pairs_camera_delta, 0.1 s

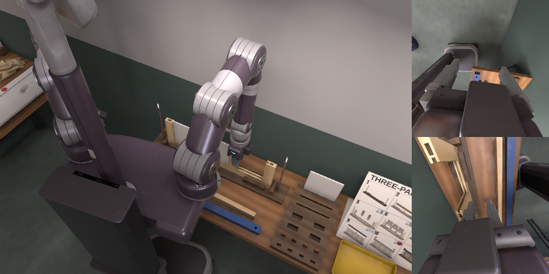R 122 89 1275, 1 62 79, -49 69 -53, 28. L -475 -22 1401, 2 63 77, 49 -68 54, 94. Base. Camera 1276, -2 -62 -78

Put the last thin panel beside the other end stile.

R: position x=+53 y=+32 z=-22 rotation rx=-0.4 ry=+0.4 rz=-0.3 | L: position x=+0 y=+0 z=-1
